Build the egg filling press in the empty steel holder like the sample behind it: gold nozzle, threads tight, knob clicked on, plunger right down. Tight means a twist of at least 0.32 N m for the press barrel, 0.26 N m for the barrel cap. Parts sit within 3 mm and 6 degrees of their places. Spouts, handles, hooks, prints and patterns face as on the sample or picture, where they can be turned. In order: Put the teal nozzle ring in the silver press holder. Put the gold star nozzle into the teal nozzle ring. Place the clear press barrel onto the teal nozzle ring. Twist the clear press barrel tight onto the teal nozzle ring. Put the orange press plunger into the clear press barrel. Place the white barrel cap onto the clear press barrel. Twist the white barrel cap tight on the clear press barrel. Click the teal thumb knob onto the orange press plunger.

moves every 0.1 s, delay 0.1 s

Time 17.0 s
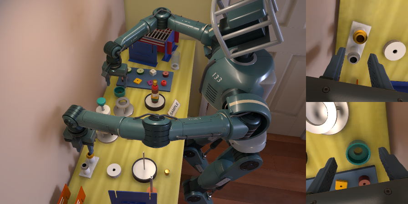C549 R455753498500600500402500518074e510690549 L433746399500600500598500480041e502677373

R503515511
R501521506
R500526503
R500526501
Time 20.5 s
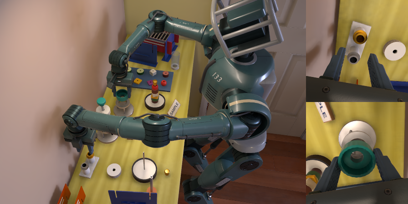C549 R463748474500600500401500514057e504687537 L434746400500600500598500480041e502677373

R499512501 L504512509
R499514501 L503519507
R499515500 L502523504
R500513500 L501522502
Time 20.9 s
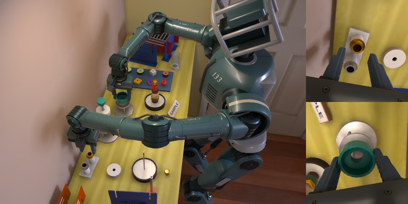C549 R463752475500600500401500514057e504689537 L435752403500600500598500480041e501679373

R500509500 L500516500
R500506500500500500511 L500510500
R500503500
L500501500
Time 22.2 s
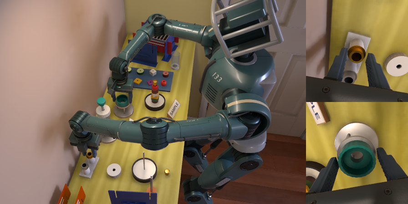C549 R463756474500600500401500514068e504692536 L435758403500600500598500480029e501683374

hold
hold
R500495500 L500495500501500500495
R500486500 L500487500
R502478503500500500497 L500475500500499500500
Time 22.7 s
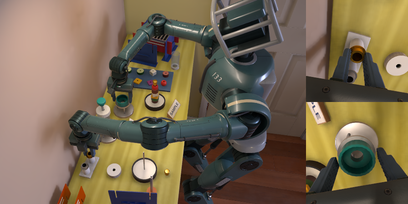C549 R463754474500600500401500514068e504690537 L435756403500600500598500480023e501681373

R505473510 L501465501500498500500
R509474519 L506462504500496500500
R513481530 L513466508500494500500
R517489539500501500500e522493537 L523475514500493500500
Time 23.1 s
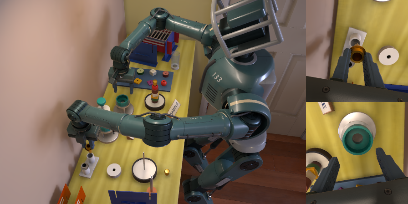C549 R466743482500600500401500514065e508686545 L438741405500600500599500486023e503673371

R520496546e527495540 L533486519500493500500
R522499548 L539495523500493500500
R522500549 L542499525500493499500
R522500550500501500500 L544500526500492499500
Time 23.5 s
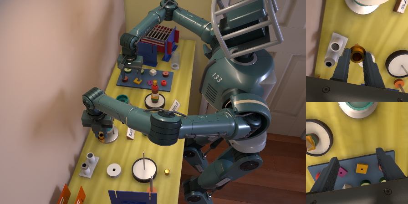C549 R474742500500600500401500514065e517685558 L451737413499600500600501495023e507666367

R523500549 L545500527501492499500
R526499546 L541501529501493500500
R529499543 L534501531500493500500e502486513
R534500539 L522500536500492499500e497489524
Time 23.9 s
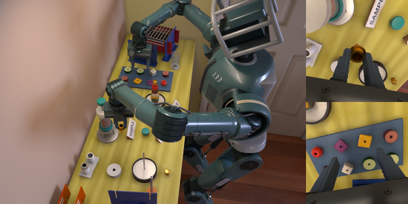C549 R486742523500600500401500515065e540688576 L471737426499600500600501507023e511658368

R539501536501501499500 L508500541500492499500
R542501533 L497501545500493500500
R543500531500501500500 L490501548501493500500
R544499530 L486500550501492500500
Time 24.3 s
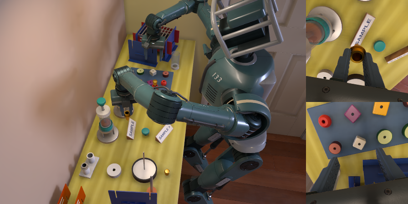C549 R504742538500600500401500517065e563691585 L471738446501600500598500519023e506659384

R544499530 L485500550500492501500
R542500529 L486501548500493501500
R539501527500501499500e553514493 L487500545501494501500
R533500522 L489500536501495501500
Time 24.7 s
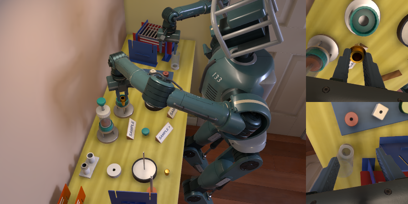C549 R520741550500600500401500517065e583695585 L466738464500600500596500529023e504663400

R524500516 L492500526500496500500
R514500509 L495500516
R506500504
hold
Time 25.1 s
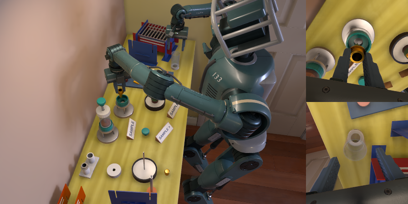C549 R530741556500600500402500517065e598699582 L463738474500600500594500533023e504669413

hold
hold
R500507499 L501503500
R501515498 L503507499
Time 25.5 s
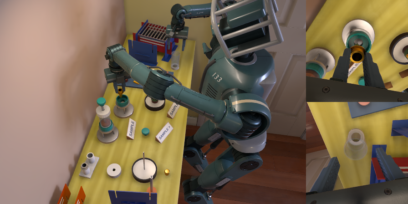C549 R530743556500600500402501518065e599699582 L463738474500600500594500533023e504669413

R501522498 L503513499
R501524498 L502517499
R500519499 L501521499e499506502
R500513500 L500521500
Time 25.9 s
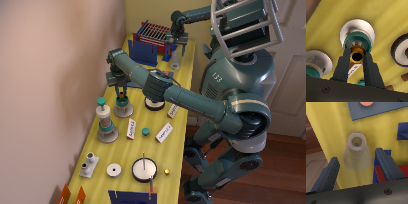C549 R530751555501600500402501518065e600698582 L464744474500600500594500533023e503671413

R500506500 L501517501
L500513500
L500509499
R500500500 L500506500500500501510
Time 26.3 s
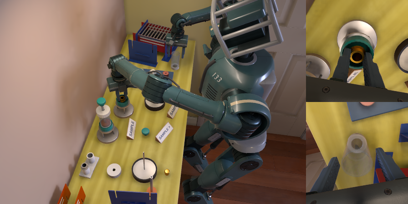C549 R530753555500600500402501518065e600698582 L464751474500600500594500533023e502674414

L500503500500500500503
L500502500500500500500
hold
hold
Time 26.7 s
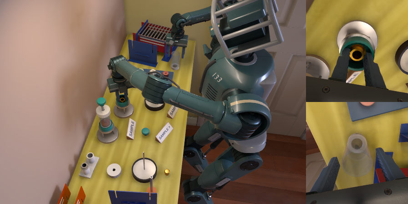C549 R530753555500600500402500518065e600698582 L464752474500600500594500533025e502674414

L500502500500500500492
hold
hold
hold
R500500500500500500477
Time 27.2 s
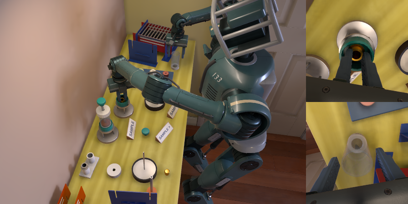C549 R530753555500600500402500518065e600698582 L464752474500600500594500533017e502674414

hold
L499501500500500500503
hold
L500501500
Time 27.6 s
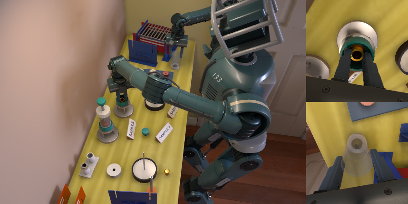C549 R530753555500600500402500518046e600698582 L464752474500600500594500533020e502674414

hold
R500495500500500500494 L500499499501500500500
R500487500 L501495499502500501500
R500475500 L501492497505499502540
R500464500e495505501 L501491496509499504540
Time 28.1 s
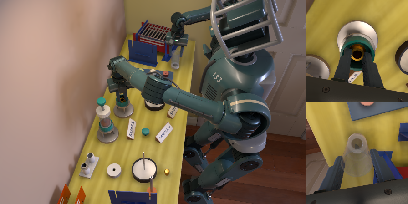C549 R530749555500600500402501518046e600698582 L464751474499600502594500533020e502672410

R498459497 L501491494512499506540
R494459493 L503493493515499506540
R488468486 L504495492516499507538
R480478477 L503495492517499507500
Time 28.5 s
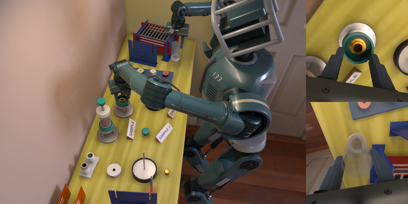C549 R528732553500600500402500518046e592697584 L465748471490597521594502535053e502666395

R474488470 L503495492517499507500
R469495464 L503494491516498506500
R467499461 L504494491516499506500
R467500460500499500500 L503494491517499507500
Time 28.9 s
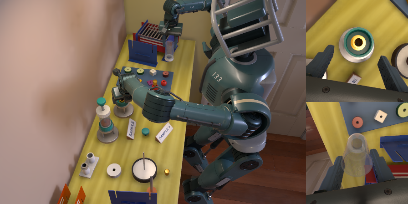C549 R517728539501600500402501518046e569690585 L467745467480587544593502538078e505663380

R468499461 L503495493517499507500e507500474
R470499464 L502498495515499506500e504508477
R471499466 L503501497514500505500e500521474
R470499465 L503505500515500505500
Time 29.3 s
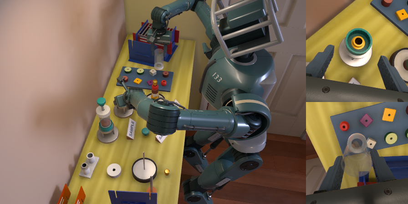C549 R503728522501600500401501517046e546685579 L468743465471572563592502540078e507666369

R468499463 L502507501516500505500
R467500461e457488472 L499509500516499506500
R467499461e459488468 L498508500514499506500
R466498461 L499507500511499504500
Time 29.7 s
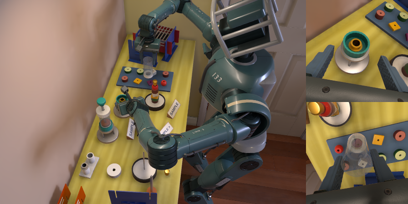C549 R489728506501600500401501517046e527681567 L468746465465553577591500541078e508694354

R466499461 L499505501508500503500
R467500461 L499503501504500502500
R467499460
R469499463500499501500
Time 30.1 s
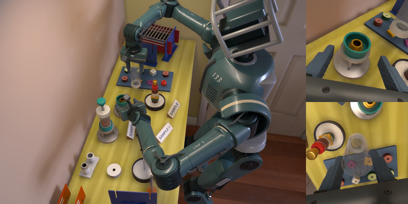C549 R475728488501600500401501517046e512679550 L468748465463544582591500541078e510703352

R471499467
R478499476
R485499484
R493499493
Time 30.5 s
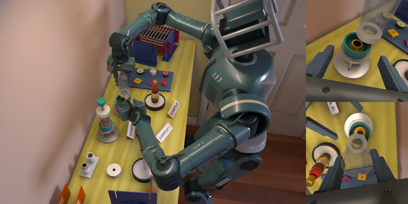C549 R464727475500600500401500516046e505679537 L468748465463544582591500541078e510702352

R498500498
hold
hold
R499503501 L498502504
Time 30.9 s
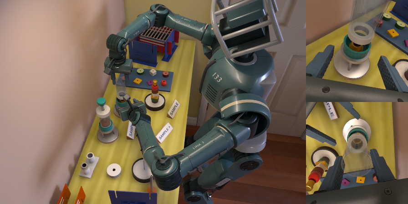C549 R463727474500600500401500516046e505679536 L468748465463544582591500541078e510702352

R499506501 L496505509
R499510501 L494508514
R500512500 L493509517
R500512500 L493508517
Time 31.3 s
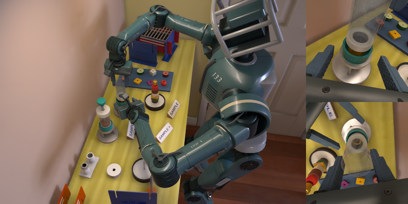C549 R462732474500600500401500516046e505681536 L465751471463544582591500541078e508706357

R500510500 L493506515
R500508500 L495504511
R500506500 L497503507
L498501504
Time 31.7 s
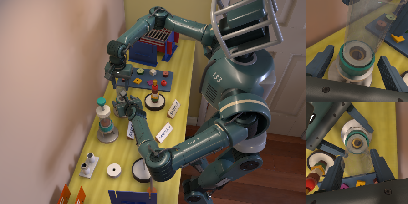C549 R462735474500600500401500516046e505683536 L463753476463544582591500541078e506708362

hold
hold
L500500500500500500474
hold
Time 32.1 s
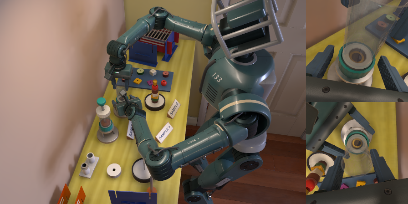C549 R462735474500600500401500516046e505683536 L463753476463544582591500541078e505708363

hold
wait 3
L501500500500500500493
L501500500500500500504
hold
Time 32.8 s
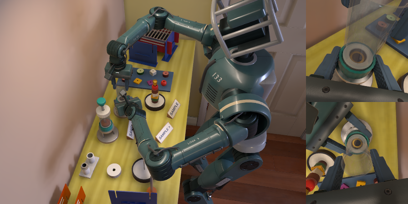C549 R462735474500600500401500516046e505683536 L463753476463544582591500541057e505708362

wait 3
R499502500500515500500
R499502500500530500500
R499502501500542500500
R499502501500550500500e500495499
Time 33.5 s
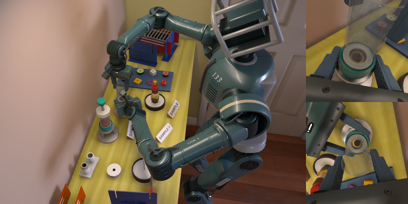C549 R462735474500600500407500537046e505683536 L463753476463544582591500541057e505708362

R499502501500554500500
R499502501500554500500
R499502501500554500500
R499502501500555499500
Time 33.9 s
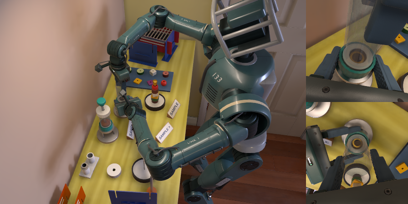C549 R463735474500600500458500591046e505681537 L463753476463544582591500542057e505708363

R499502501500554499500
R499501501500554499500
R499501501500555500500
R499501501500555500500e501495500
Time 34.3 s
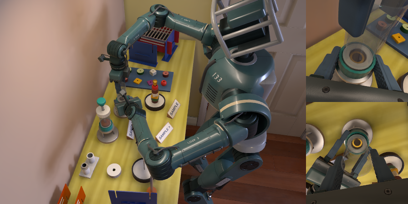C549 R462735474500600500535500594046e505680536 L463753476463545581591500542057e505707363

R499501501500554499500
R499501501500555499500
R499501501499554500500
R500501501499553500500e502493501
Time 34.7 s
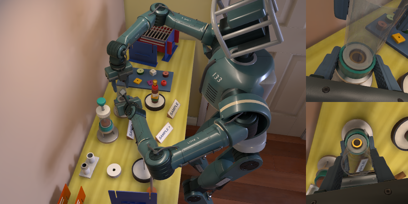C549 R462735474500600500595500530046e505677536 L463753476463545581591500541057e505707363

R500501501499546500500
R499501501500537500511
R499501501500522500500
R500501500499508500500
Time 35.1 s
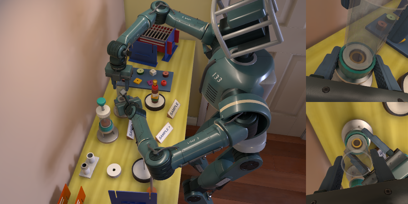C549 R462735475500600501595500469053e506675535 L463753476463544582591500541057e505708362

hold
R500500500500497500500
R500500500500485500500
R500500500500471500500
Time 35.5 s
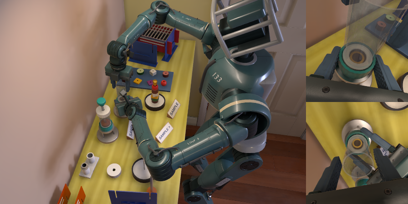C549 R462736475500600500595500468057e506675536 L463753476463544582591500541057e505708362

R500500500500458500500
R499500500500449500500
R500500500500446501500
R500500500500445501500
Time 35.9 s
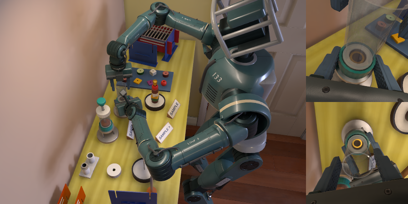C549 R462735475500600500594500535057e505678536 L463753476463544582591500541057e505708362

R500500500500445500500
R500500500500445500500
R500500500500445501500e499501499
R500500500500445501500
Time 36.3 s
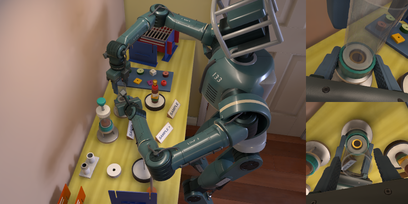C549 R462735475500600500539500592057e505680536 L463753476463544582591500541057e505708362

R500500500500445500500
R500500500500445500500
R500500500500445501500
R500499500500445501500
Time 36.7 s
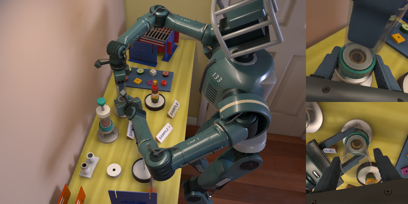C549 R462735475500600500459500591057e505681537 L463753476463544582591500541057e505708362

R500500500500446500500
R500500500500446500500
R500500500500445500500e500500500
R500500500500445501500
